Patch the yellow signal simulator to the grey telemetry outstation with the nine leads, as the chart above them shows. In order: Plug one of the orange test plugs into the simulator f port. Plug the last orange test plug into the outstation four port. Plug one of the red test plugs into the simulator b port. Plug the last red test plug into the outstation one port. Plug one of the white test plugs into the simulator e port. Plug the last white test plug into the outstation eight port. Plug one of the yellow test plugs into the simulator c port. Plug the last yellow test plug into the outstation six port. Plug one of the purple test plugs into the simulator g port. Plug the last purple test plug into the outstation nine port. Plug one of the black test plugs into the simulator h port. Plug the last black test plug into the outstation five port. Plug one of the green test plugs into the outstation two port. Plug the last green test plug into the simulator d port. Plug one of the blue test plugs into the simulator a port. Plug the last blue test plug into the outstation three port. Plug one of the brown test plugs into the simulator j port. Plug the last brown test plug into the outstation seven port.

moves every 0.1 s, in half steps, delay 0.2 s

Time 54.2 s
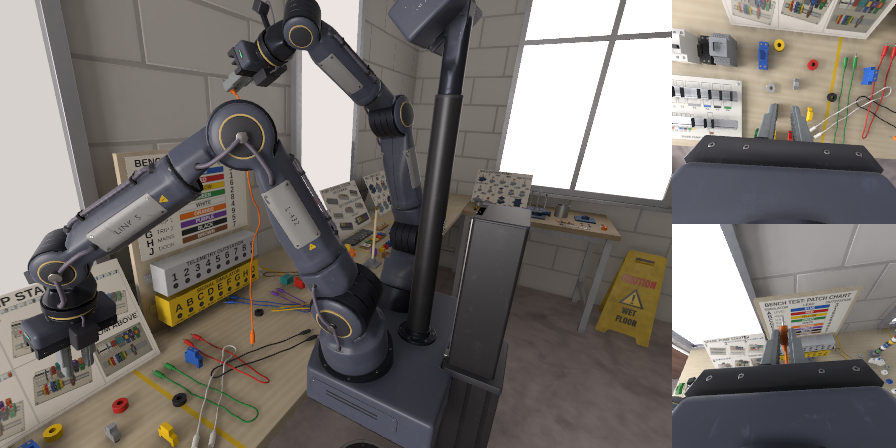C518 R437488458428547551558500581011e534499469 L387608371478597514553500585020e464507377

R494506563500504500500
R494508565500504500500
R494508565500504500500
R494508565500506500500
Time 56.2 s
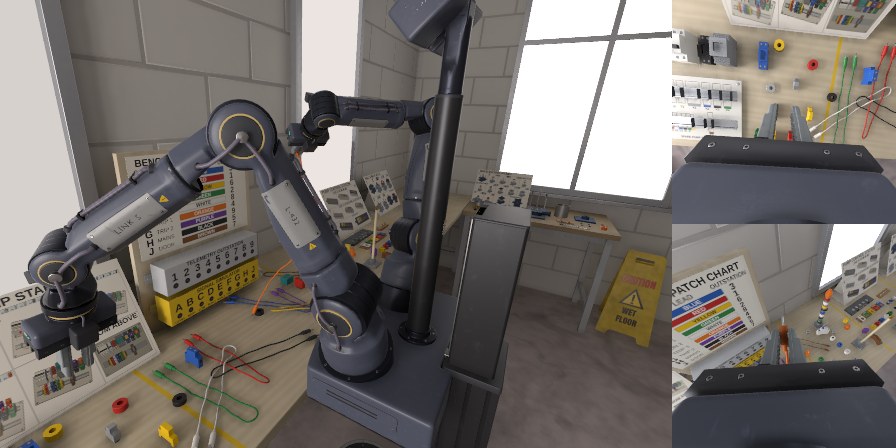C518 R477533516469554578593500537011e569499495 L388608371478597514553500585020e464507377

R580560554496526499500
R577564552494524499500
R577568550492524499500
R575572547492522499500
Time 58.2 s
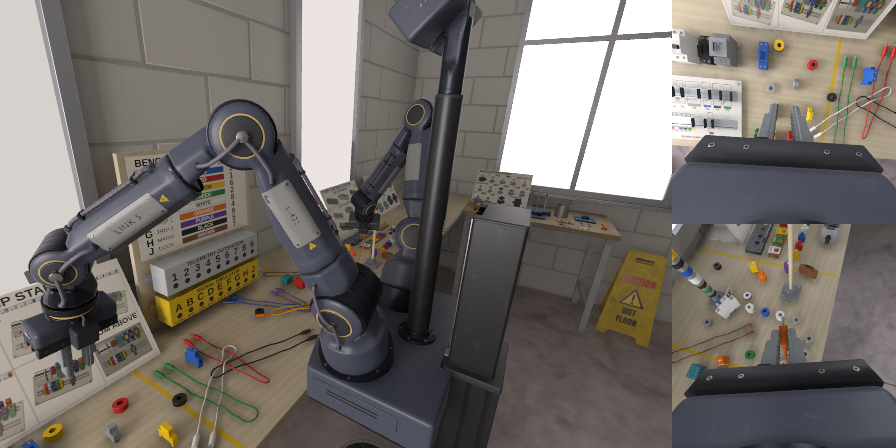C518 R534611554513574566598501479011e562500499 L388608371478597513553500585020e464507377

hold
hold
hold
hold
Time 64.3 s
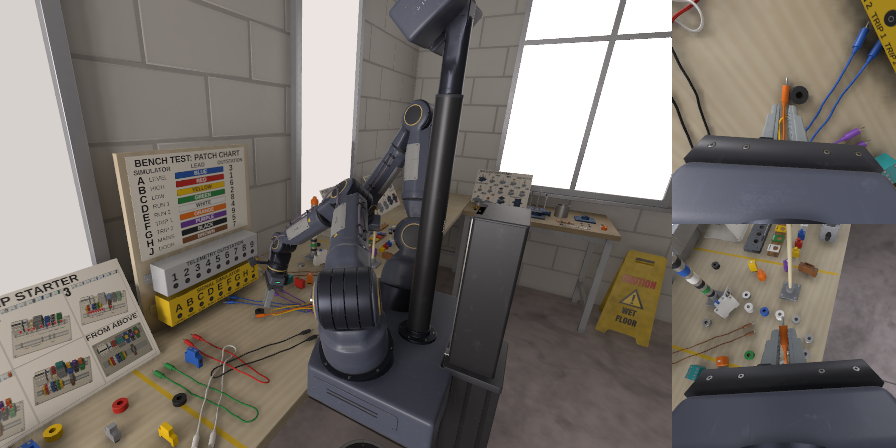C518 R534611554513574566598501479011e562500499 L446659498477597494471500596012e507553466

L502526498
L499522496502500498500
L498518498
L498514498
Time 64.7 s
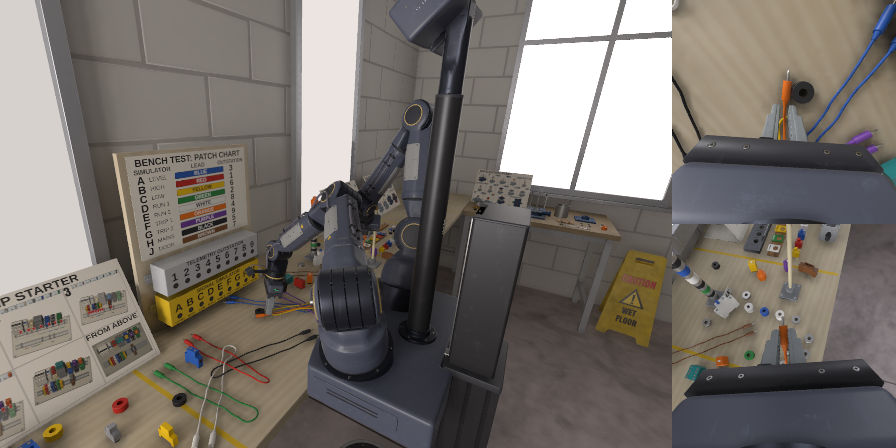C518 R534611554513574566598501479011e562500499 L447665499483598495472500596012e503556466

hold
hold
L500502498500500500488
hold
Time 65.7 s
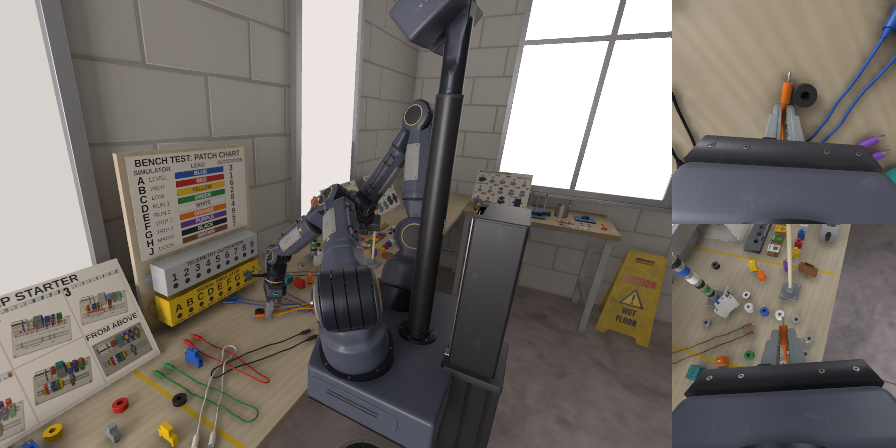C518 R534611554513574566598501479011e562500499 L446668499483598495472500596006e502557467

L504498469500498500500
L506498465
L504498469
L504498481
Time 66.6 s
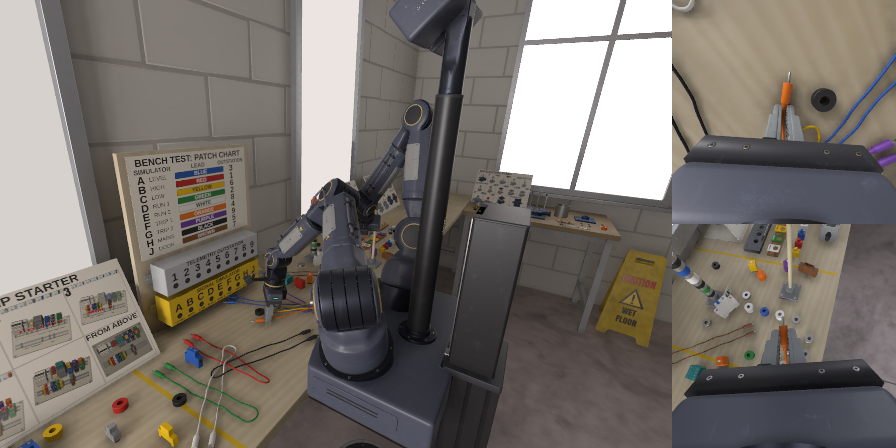C518 R534611554513574566598501479011e562500499 L447668492483598495471500596006e503553466

hold
hold
hold
hold
L502498498
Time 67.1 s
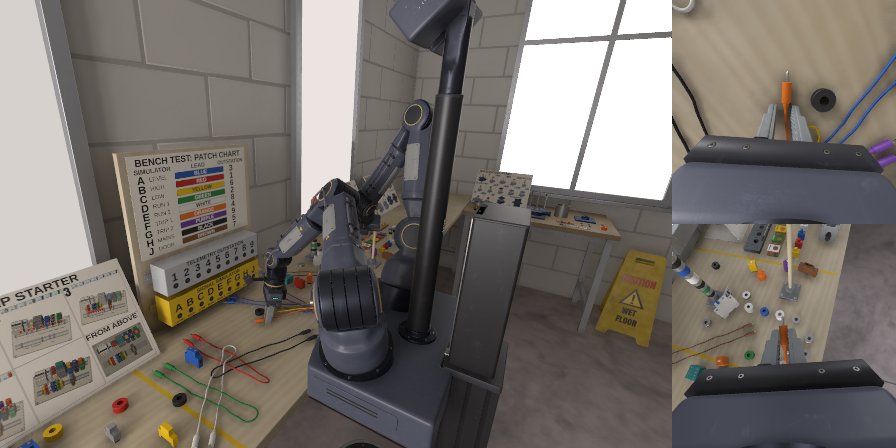C518 R534611554513574566598501479011e562500499 L447667492483598495471500596020e503553466

L500486498
L500468498
L496452497497500506500e531482494
L491446495496502515500
L491452495494502519500
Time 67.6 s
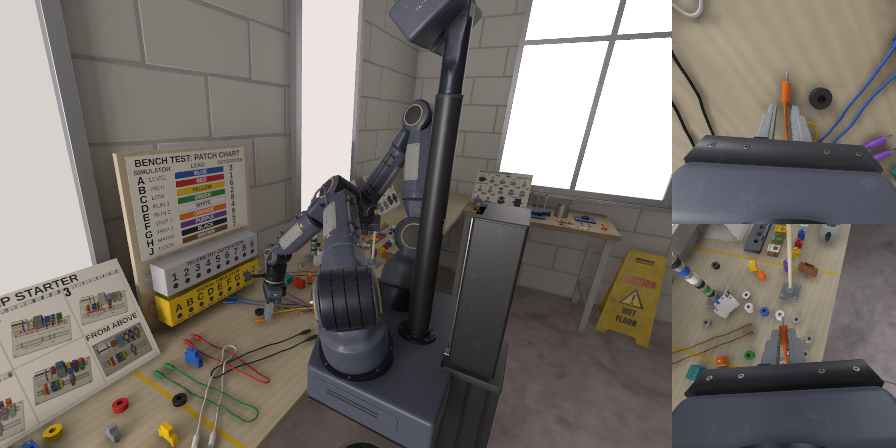C518 R534611554513574566598501479011e562500499 L447661492482598494471500596020e506550465

L489462495494500517500
L492474497496500513500
L494482497497500510500
L496488497
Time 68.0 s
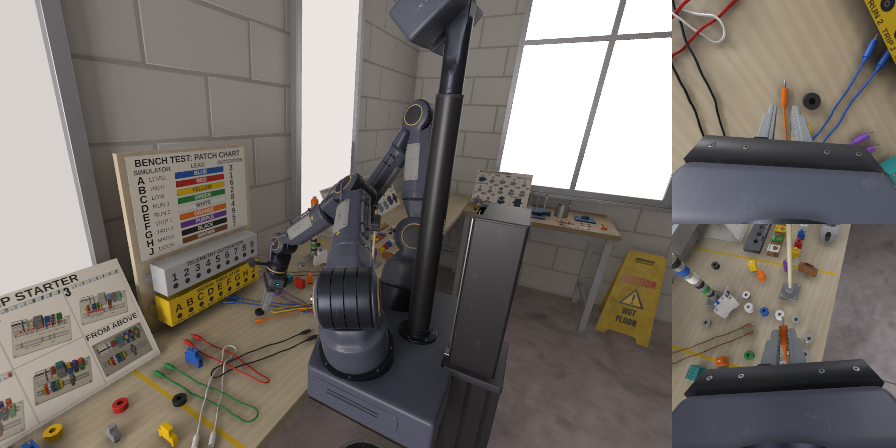C518 R534611554513574566598501479011e562500499 L445653492470595491472500596020e514549464

hold
hold
hold
hold
hold
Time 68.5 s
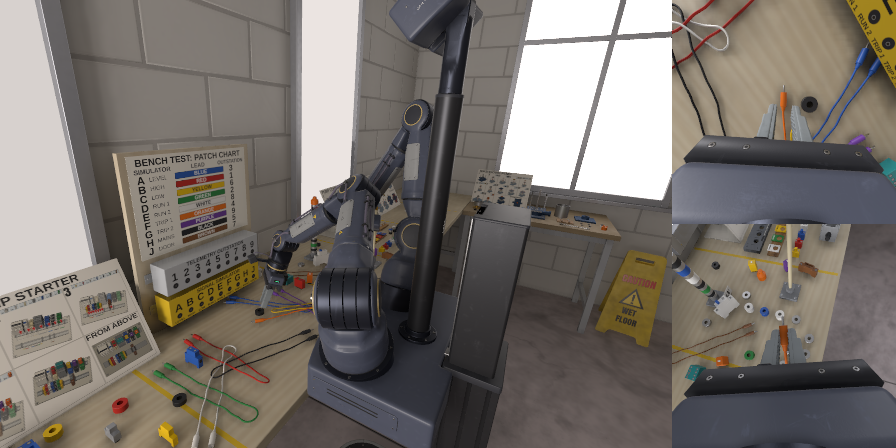C518 R534611554513574566598501479011e562500499 L444652491468594490471500596020e516549464

hold
L499516496500496502500
L497532496499494504500
L496538497499494504500
L496536497501494504500
L493534495501496504500
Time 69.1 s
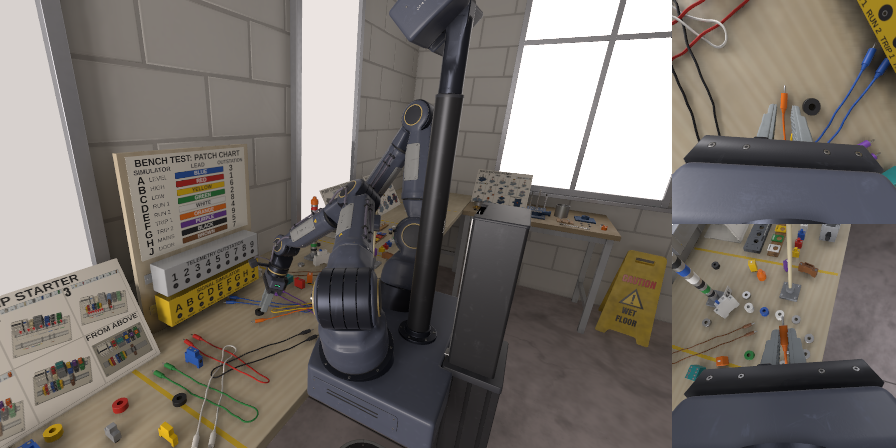C518 R534611554513574566598501479011e562500499 L443659491466593488468500595020e516555465

L491528495500498502500
L493524495500498500500
L493520495
L493516495
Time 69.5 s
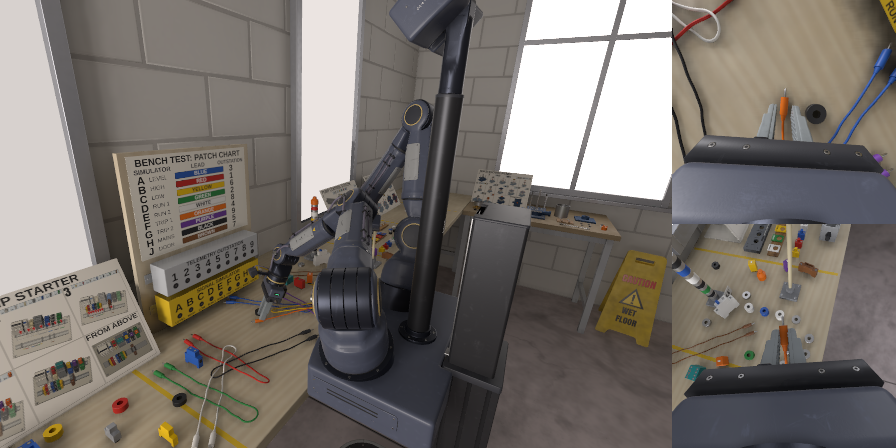C518 R534611554513574566598501479011e562500499 L442665491465593487466500594020e515560467

L496512497
L497506496
hold
hold
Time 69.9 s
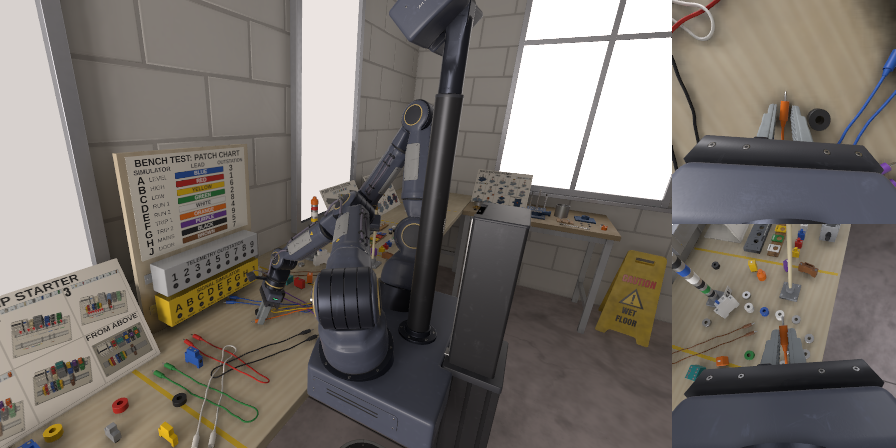C518 R534611554513574566598501479011e562500499 L441667490465593487466500594020e513562468

L499502496500500502480
hold
L499502496500500500500
hold
hold
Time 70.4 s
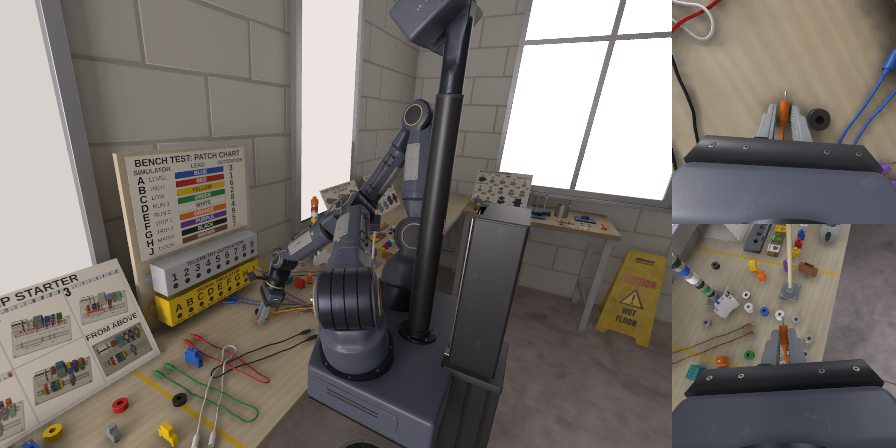C518 R534611554513574566598501479011e562500499 L441667490465593487466500594020e513562468

L500502498
R500496498 L500498498
R500488498 L500476498
R502480498 L500446498
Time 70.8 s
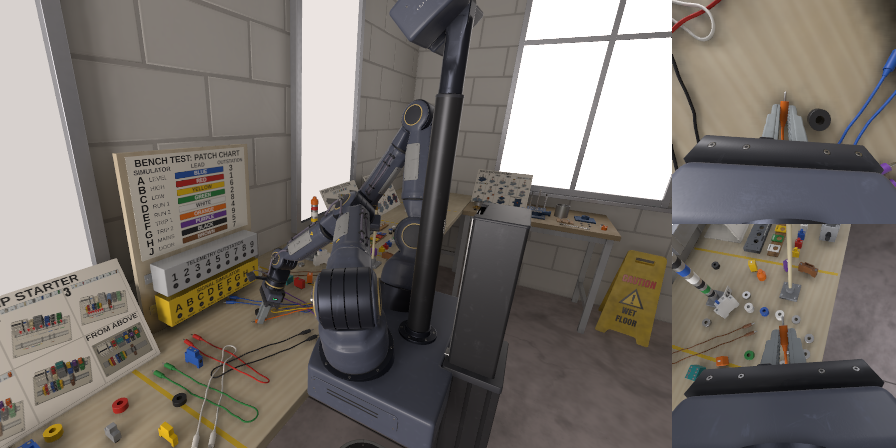C518 R533611555513574566598501479011e562500499 L441667490465593487466500594011e513562468

R501470496 L504416497e520448483
R501464496 L506400497e523444479
R501460496 L506390501
R499462496 L506392499
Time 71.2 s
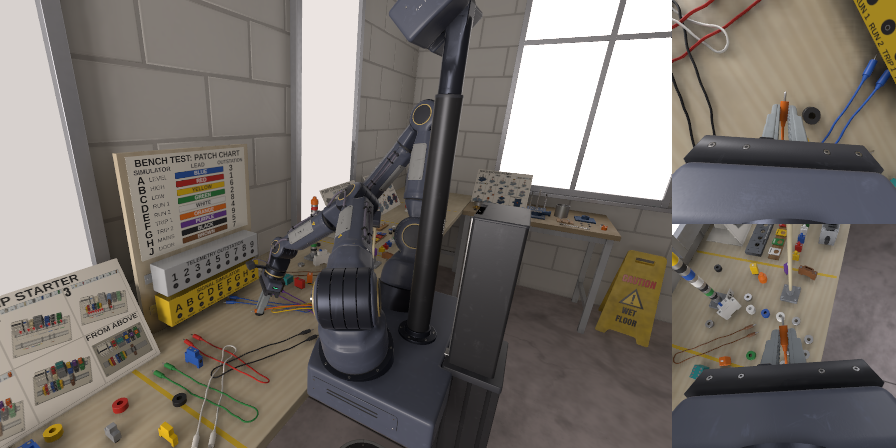C518 R534604554513574566598501479011e570500497 L441648490465593487466500594011e517552464

R500462498 L508394499
R500460498 L510390501
R502460498 L512392500
R500460498 L510394501e516460472
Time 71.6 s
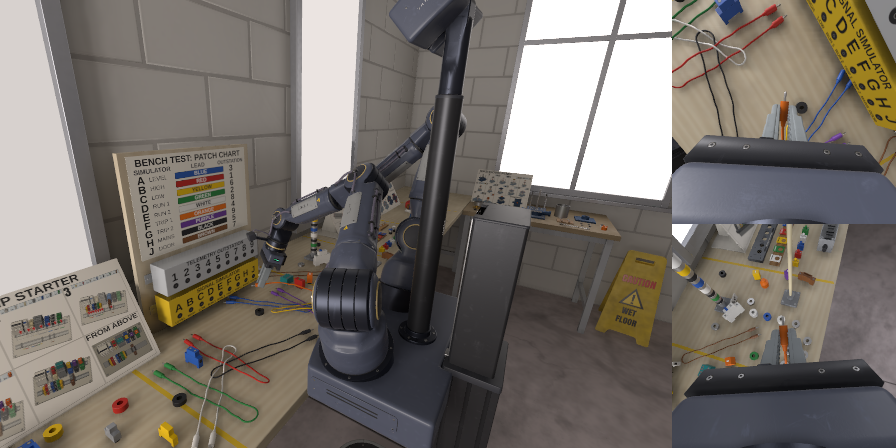C518 R534597554513574565598501479011e580501494 L443627491465593488466500594011e521538457

R498460498 L508392501
R498460498500498498500e532510500 L508392497
R492462503500494500500 L496398482500504500500
R485468508500490500500 L482402468500508502500
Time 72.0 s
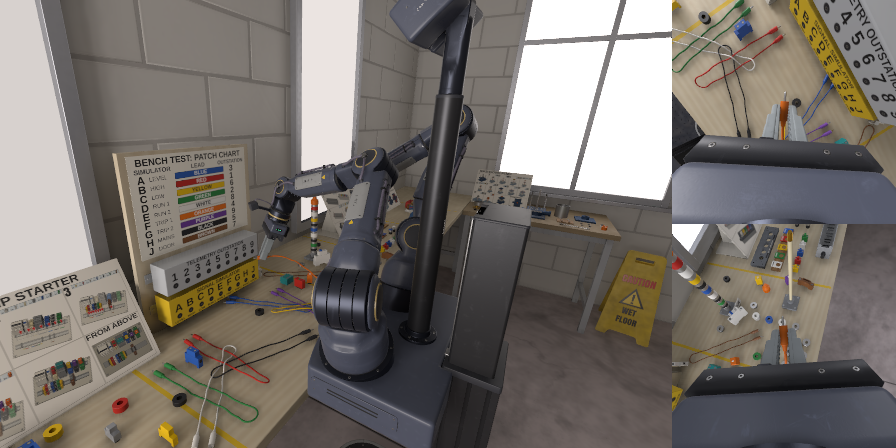C518 R533588555513575565598500481011e588503493 L445601491465593488466500594011e524529450

R472478514498484500500 L463426446498512502500
R457488514496478501500 L447454430498516502500
R436496502494472501500 L436470426499520504500e477460461
R416500487494466501500 L434476430499524504500e475464463
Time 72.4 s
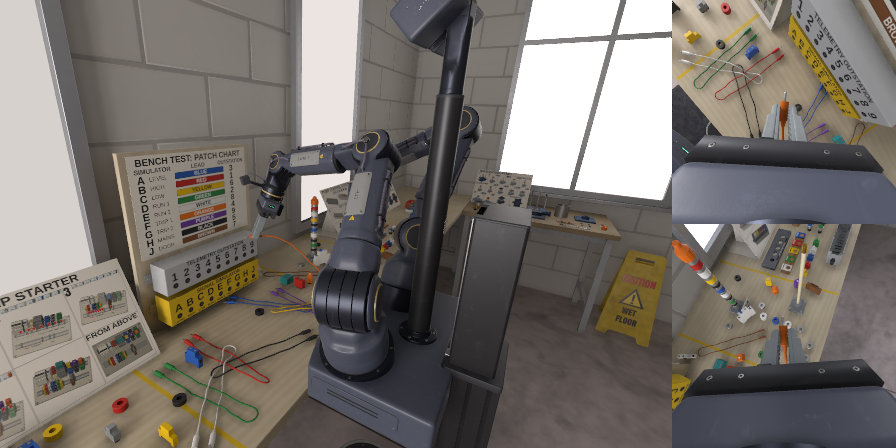C518 R525584558504576565600500494011e589504493 L436586479462592491476500597011e521518441

R401500471494464499500 L442482443499526504500
R398500459494466499500 L454486456501526504500
R395500453494466499500 L457488463501526506500
R399500455494466499500 L459488467501524504500
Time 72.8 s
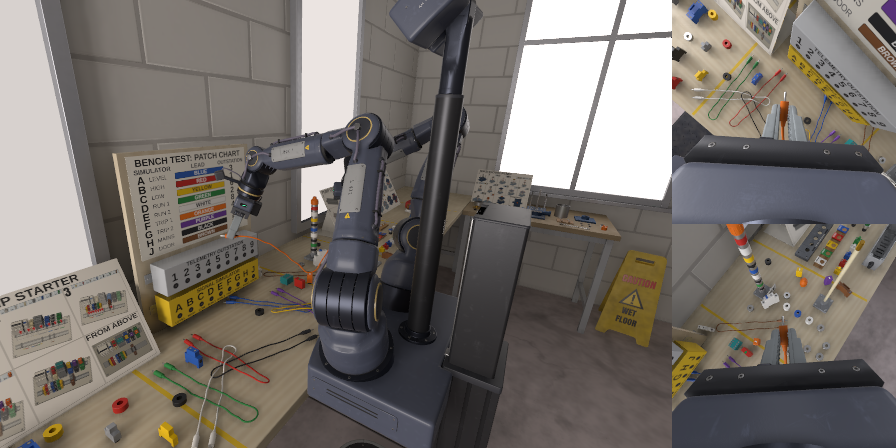C518 R506584553490579560598499517011e578501495 L425583469459591498494500600011e514510432

R397498453492466499500 L459488465499524504500
R399498453494468499500 L459488467501524504500
R397500449494466499500 L461486465501524504500
R401500450494466497500 L461488465501524504500
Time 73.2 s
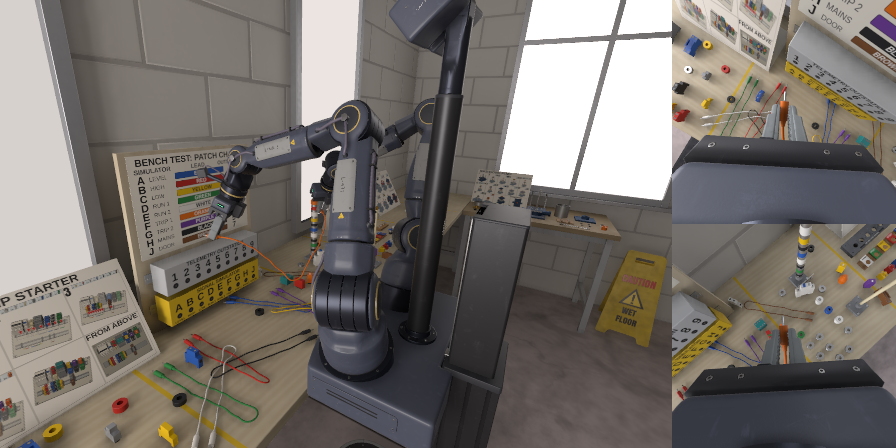C518 R480585542475583551590499544011e564499496 L414581461456590507515500599011e507504424

R401500452496466497500 L461488467501524504500
R401502452496468497500 L462488469501522504500
R405508450496470497500 L467488476503522504500
R406514446496470497500 L474488485503522504500
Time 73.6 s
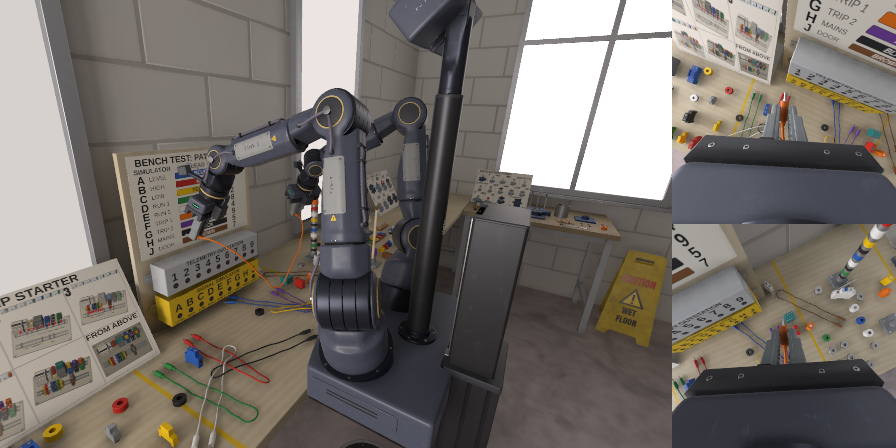C518 R461585533467585541578499563011e549499496 L406578455455588514530500595011e498500414

R412522441496474499500 L483488494501520504500
R418532440496478499500 L492490503500516502500
R424542439498480498500 L500490514500514502500
R430552443498482498500 L505490520502512502500
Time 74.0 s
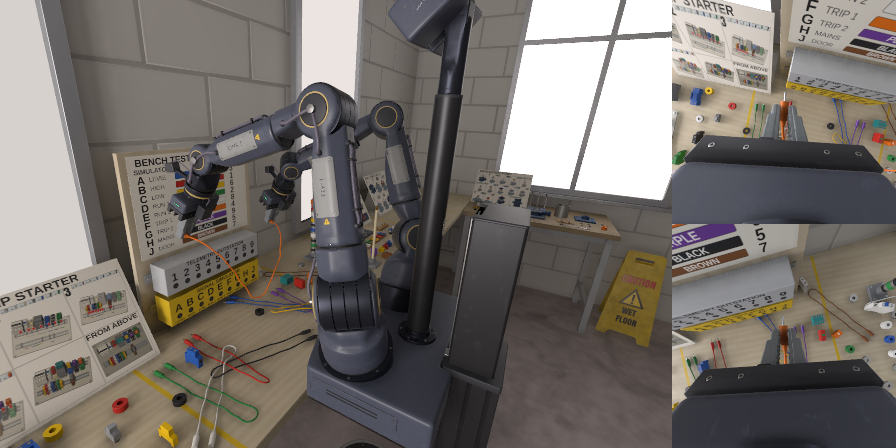C518 R438592519462587531562499578011e532503496 L401576454456587522545500589011e493499407

R437568448498486498500 L506492517502510502500
R451580462500490498500 L506494513500508502500
R464592474500492500500 L504494512500506502500
R476598489 L503496508500504500500
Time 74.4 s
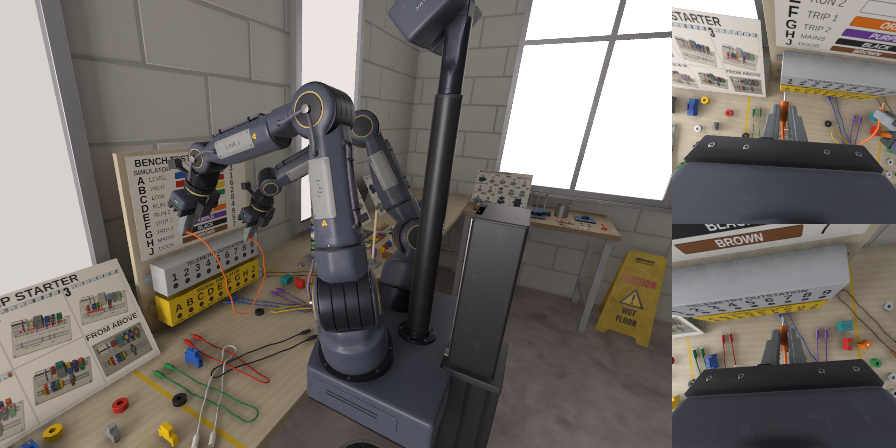C518 R426606509461588526555499584011e515511493 L402575458457586526551500586011e492499406

R486606498500498500500
R490606503
R493604507
R493600507
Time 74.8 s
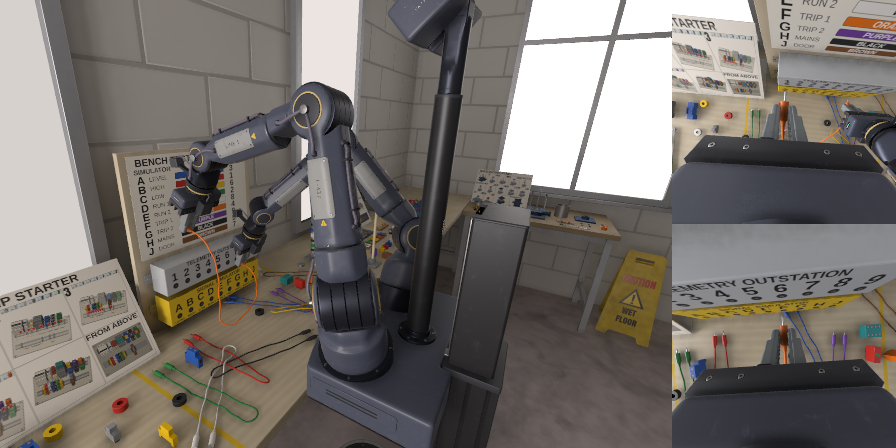C518 R422628508461589525553499585011e500521490 L402575459457587526553500585011e492499406

R493586507
R495570507
R495550505
R498534502
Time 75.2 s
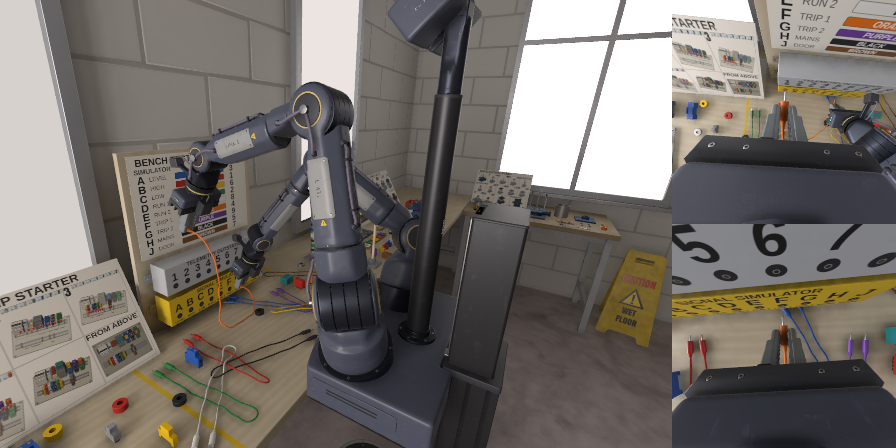C518 R420648510461588525553499585011e489533486 L402575459457587526553500585011e492499406

R502516502
hold
R502498498
hold
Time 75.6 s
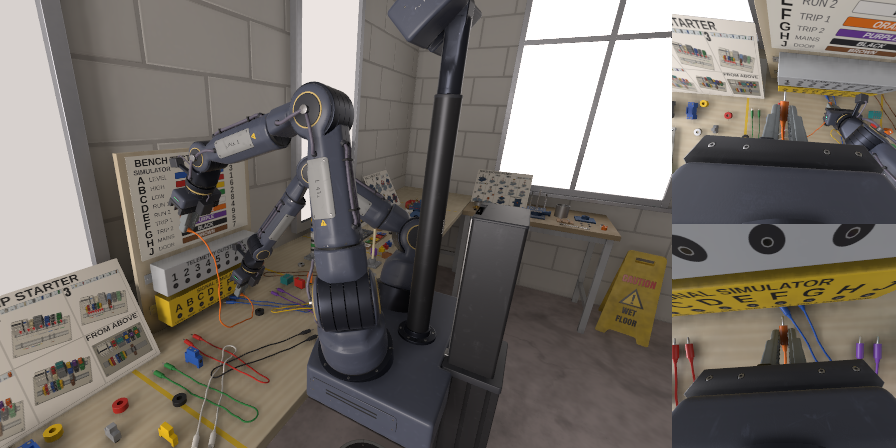C518 R419653510461588525553499585011e487537485 L402575459457587526553500585011e492499406

hold
hold
hold
hold
hold
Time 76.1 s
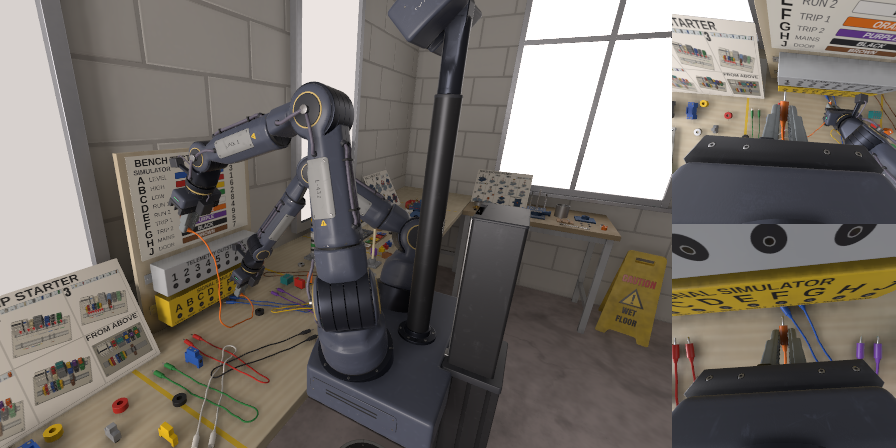C518 R419653510461588525553499585011e487537485 L402575459457587526553500585011e492499406

L504498499
L506498501
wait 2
R502498500
R500498500
R496496503496500497500
R491494507493500495500
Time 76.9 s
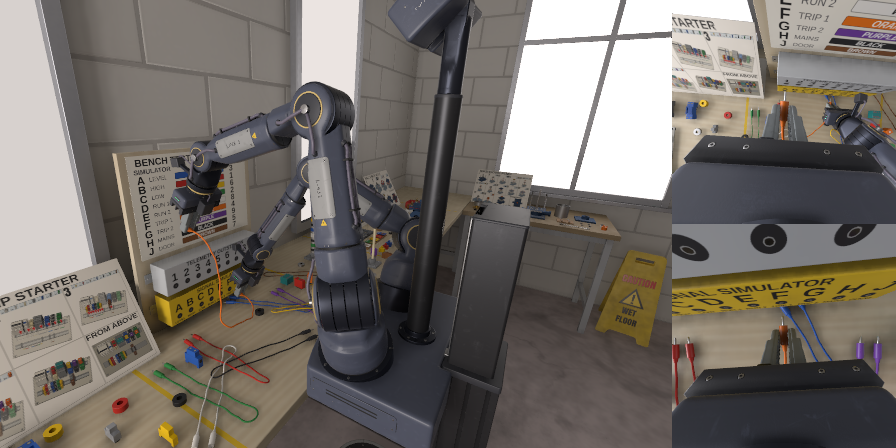C518 R419653510461588525553499585011e487537485 L403575459457587526553500585011e492499406

R489492509495500495500
R491496507497500496500
R491498505 L502498498
R493498505
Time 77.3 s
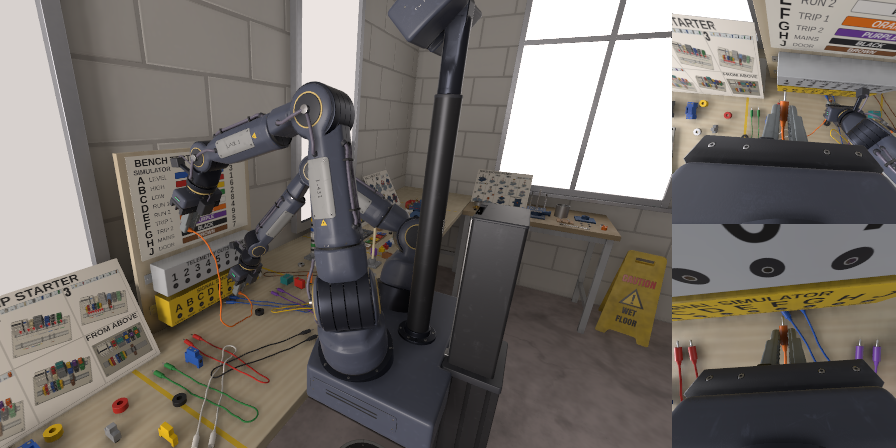C518 R417652512464591522553500585011e488539494 L403575459457587526553500585011e492499406

R493498505
R493498505
R496498503
hold
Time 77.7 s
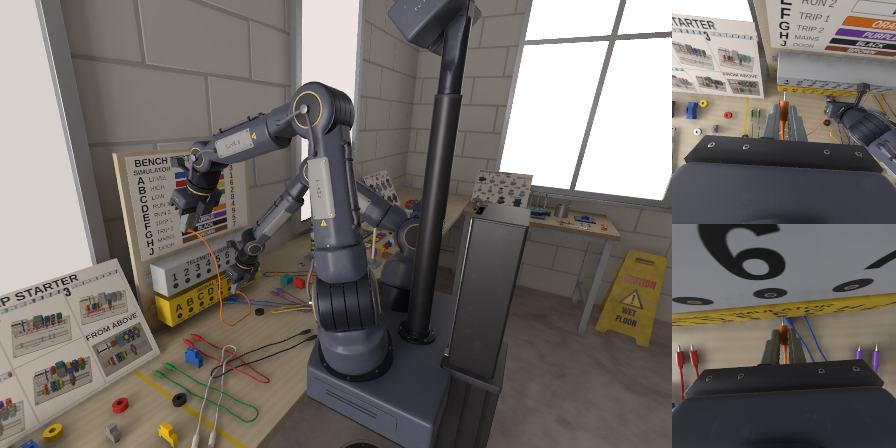C518 R415652513465591522553500585011e488540496 L403575459457587526553500585011e492499406

hold
R495496505
R487496508
R483496510
R483496512
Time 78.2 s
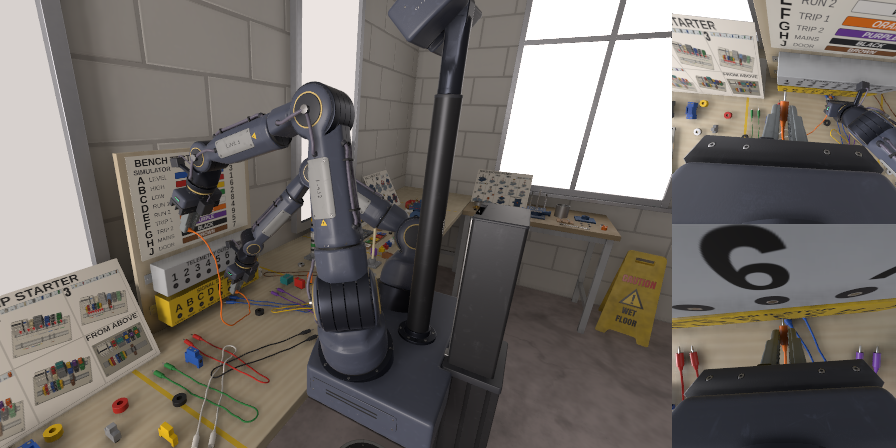C518 R414652513465591522553500585011e487541497 L403575459457587526553500585011e492499406

R478496515
R476496517
R480496515
R483496512
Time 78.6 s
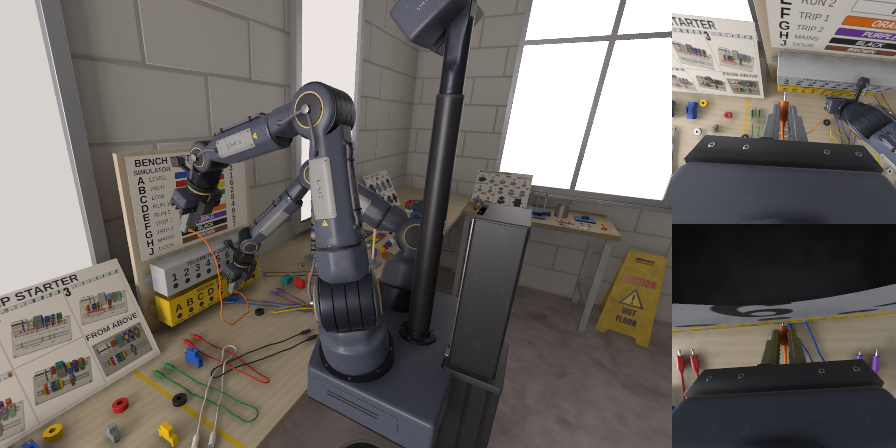C518 R412652514467592521553500585011e487543499 L403574459457586526553500585011e492499406

R493496507
R502496500
R504496499
hold
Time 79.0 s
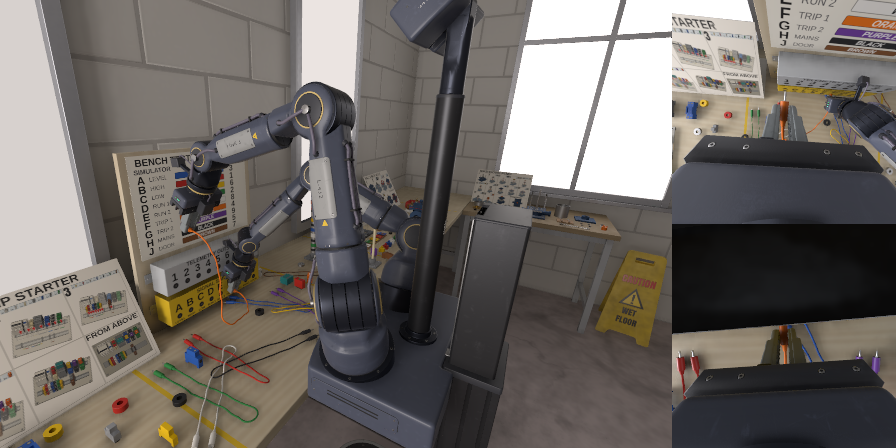C518 R412652514465591521553500585011e487542498 L402575459457587526553500585011e492499406

hold
hold
R502498500500500500500
hold
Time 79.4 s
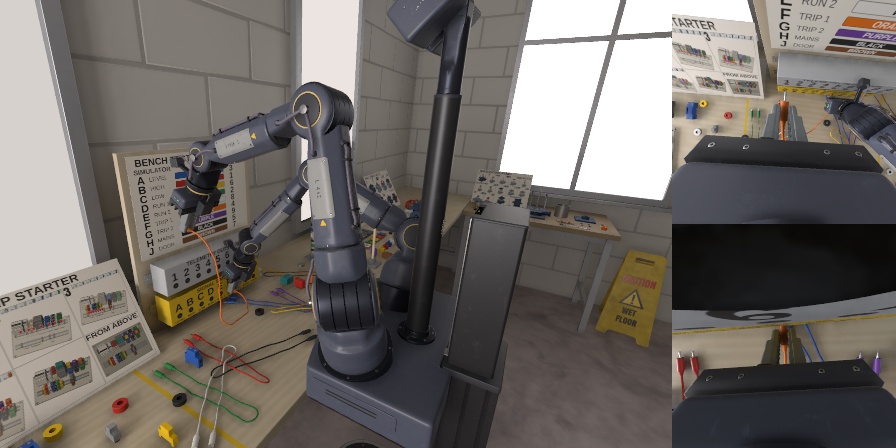C518 R412652514465591522553500585011e487542497 L402575459457587526553500585011e492499406

hold
hold
R504498499500500500510
R504498499500500500509
hold
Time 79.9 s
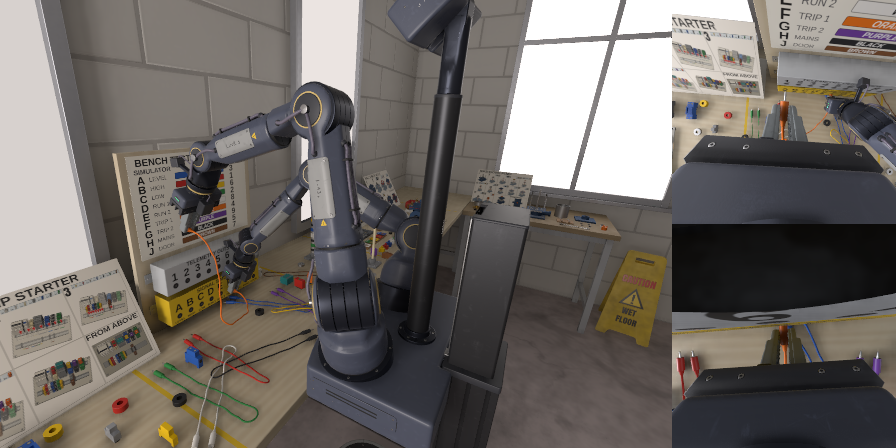C518 R412652514465591521552500585011e487542498 L402575459457587526553500585011e492499406

hold
hold
R505484495500500502500
R513460490
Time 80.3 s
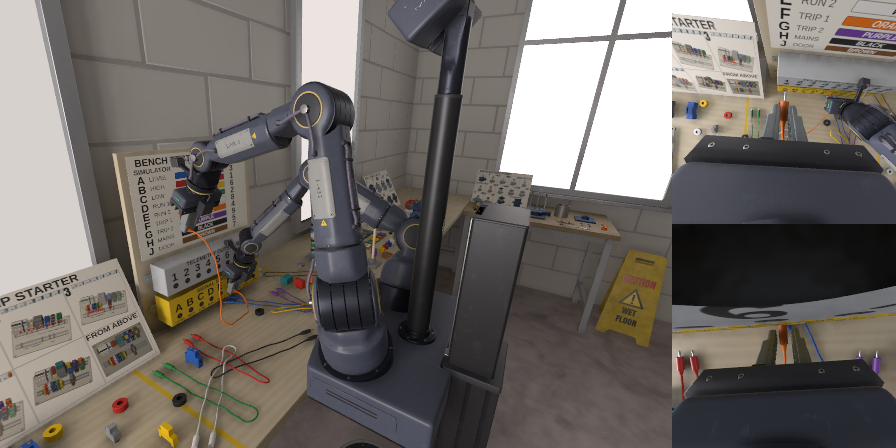C518 R413652514465591521553500585020e487542498 L403575459457587526553500585011e492499406

R519430487
R523412489
R521400489
R519396489
